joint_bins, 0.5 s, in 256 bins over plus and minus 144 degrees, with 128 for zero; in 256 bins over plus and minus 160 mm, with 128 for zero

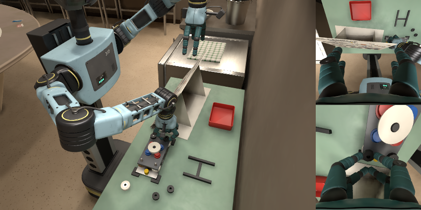R joints 101 37 -109 106 98 -71 -126, 443 -97 67, -2 10 -99, -98 -20 0, 20, tips 19 -18 130, 19 18 130, -19 6 127, -19 -6 127. L joints 126 14 -91 57 -63 115 -41, 491 88 402, 0 0 -100, 0 -100 0, 112, tips 19 66 131, 19 -66 131, -19 -66 131, -19 66 131. Torso joints 655. Base. Camera 637 -611 729, -30 68 -67, 93 37 -5

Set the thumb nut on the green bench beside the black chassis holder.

127 128 129 128 128 127 122 13 128 128 128 128 128 128 128 128 128 128 128 128 128 128 128 128 128 128 128 255 128 128 128 128 128 128 128 128 128 128 128 128 128 128 128 128
